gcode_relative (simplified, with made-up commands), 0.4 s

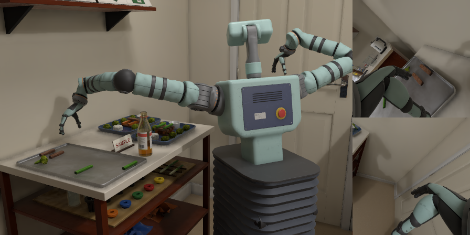R 354 -340 277, 0 0 -100, 100 0 0, 81, tips 13 -10 103, 18 89 104, 3 90 105. L 341 731 96, 3 1 -100, 62 -78 1, 81, tips 12 11 103, 20 -89 104, 5 -89 105. Base. Camera -1177 796 508, 91 -33 -25, -35 -94 -2

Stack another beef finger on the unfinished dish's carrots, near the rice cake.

T1 G91 G1 X0.1 Y0.3 Z0.1
T2 G91 G1 X-58.4 Y52.5 Z-11.5 A-0.8 B1.0 C5.6 S80.6
